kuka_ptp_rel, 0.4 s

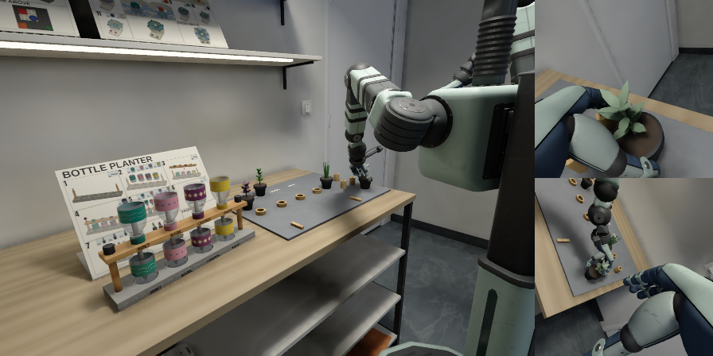R joints 170 -9 -46 121 -69 -34 -42, 389 -237 1132, 1 0 -100, 65 76 1, 81, tips 13 -10 103, 18 89 104, 3 90 105, -11 90 102. L joints 120 -10 14 95 -9 17 17, 554 -30 861, -5 -45 -89, -99 10 0, 62, tips 13 -1 105, 20 -75 105, 6 -77 105, -9 -34 56. Torso joints 712. Base. Camera -463 679 1218, 93 -24 -28, -27 -96 -5

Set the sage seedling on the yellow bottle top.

R: PTP_REL {A1 -0.13, A2 -0.02, A3 -0.02, A4 0.16, A5 0.07, A6 0.17, A7 -0.22}
L: PTP_REL {A1 -0.86, A2 -0.17, A3 0.15, A4 -0.46, A5 0.28, A6 0.39, A7 -0.09}
L: GRIP(50.9)
L: SET_thumb({thumb_x 0.0, thumb_y -2.5, thumb_z 0.0})
L: SET_index({index_x 0.0, index_y 4.8, index_z 0.0})
L: SET_middle({middle_x -0.1, middle_y 7.1, middle_z 0.0})
SET_torso({t1 1.2})
